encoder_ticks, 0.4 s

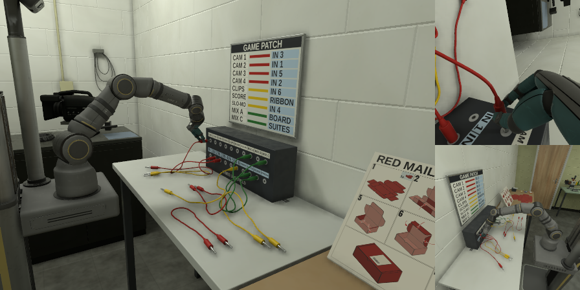R joints -12 36 -10 75 48 50 -127, 622 138 150, 53 -8 -84, -7 99 -14, 3, tips 14 28 104, 14 50 106, 6 38 53. Torso joints 534. Base. Camera -21 -1065 459, 50 83 -24, 86 -51 1
1906,2459,1936,2899,2598,2619,604,3,14,28,104,14,50,106,6,38,53,534,0,0,2048

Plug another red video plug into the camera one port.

1921,2501,1933,2829,2593,2647,616,0,18,61,87,21,18,86,6,38,52,534,0,0,2048
